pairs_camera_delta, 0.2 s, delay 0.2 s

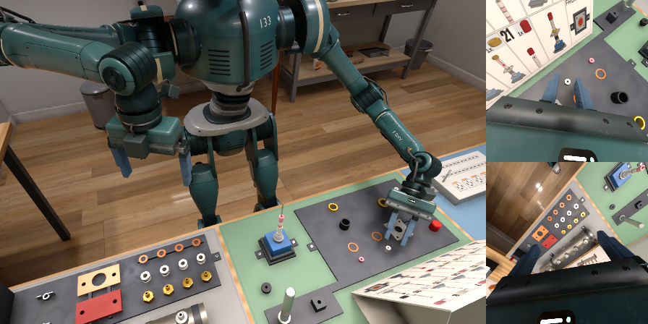R -164 23 562, -1 74 67, 98 13 -12, 110. L 406 202 793, -36 93 3, -85 -34 40, 30. Base. Camera 1539, 0 -74 -68

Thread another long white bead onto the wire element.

R: position x=+0 y=+0 z=+0 | L: position x=-4 y=+6 z=+2 rotation rx=+0.0 ry=+0.1 rz=-0.1 grip=-8 | base forward=+0 left=+0 turn_left=+0.0
